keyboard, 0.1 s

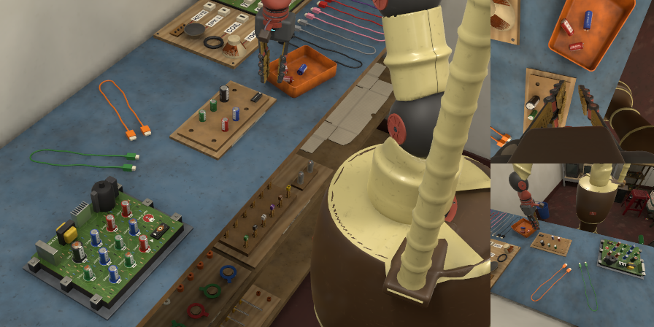R 84 1106 1508, 0 100 1, 95 0 -31, 28. Camera 1961, 1 69 73, 100 -1 0

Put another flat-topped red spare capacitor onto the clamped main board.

> a15 s18 e2
